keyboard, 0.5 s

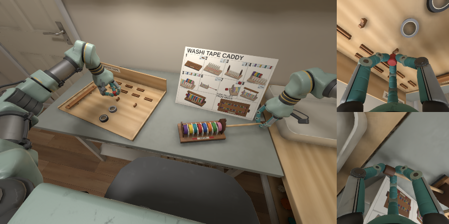R 446 500 356, -7 100 0, -100 -7 -7, 21, tips 0 -28 147, 12 7 149, -11 8 149. L -296 469 536, 13 98 14, -65 19 -74, 16, tips 0 16 145, 14 -8 146, -14 -8 146. Base. Head 12 50. Camera 548, 0 76 65, 100 0 0

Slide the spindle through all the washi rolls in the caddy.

R> a6 x15 L> x15
